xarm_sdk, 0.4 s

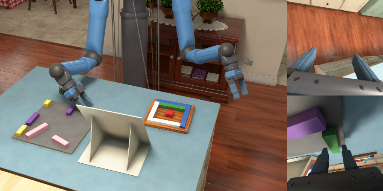R 498 -329 43, 36 56 -74, -84 54 0, 35. L 599 402 106, 60 22 -77, 62 -74 27, 94. Base. Camera 1862 -331 1031, -81 16 -56, 18 98 2
right.set_servo_cartesian([498.0, -329.0, 42.6, 179.8, 42.0, -123.0])
right.set_gripper_position(319)
left.set_servo_cartesian([599.0, 402.1, 105.8, 160.4, -35.4, 51.8])
left.set_gripper_position(850)
base.move(0.0, 0.0, 0.0)

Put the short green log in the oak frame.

right.set_servo_cartesian([498.1, -329.0, 42.3, 179.8, 42.0, -122.9])
right.set_gripper_position(157)
left.set_servo_cartesian([599.0, 402.2, 105.7, 160.4, -35.4, 51.8])
base.move(0.0, -0.2, 0.0)
